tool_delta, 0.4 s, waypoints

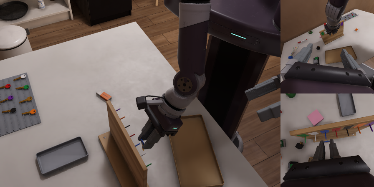R 19 712 443, -45 87 -21, -44 -1 90, 19. L 285 561 454, -87 47 -15, 5 39 92, 94. Base. Camera 852, 0 76 66, 100 0 0

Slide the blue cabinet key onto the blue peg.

R511499510500500500495 L500500500500500500500 B500500500
